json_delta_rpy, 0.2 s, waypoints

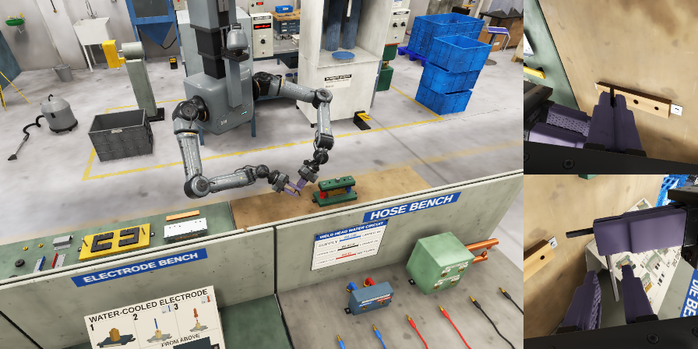R 470 60 1025, 77 43 -47, 13 62 78, 27. L 445 99 1008, -17 -62 -77, 67 50 -55, 4. Base. Camera 1206 -856 2072, -58 53 -62, 69 72 -3

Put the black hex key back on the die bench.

{"right": {"position": {"x": 2.8, "y": 1.9, "z": -1.8}, "rotation": {"roll": -0.1, "pitch": 0.1, "yaw": 0.1}}, "left": {"position": {"x": -0.5, "y": -0.8, "z": -0.1}, "grip": 0.00}, "base": {"forward": -0.1, "left": -0.1, "turn_left": 0.0}}
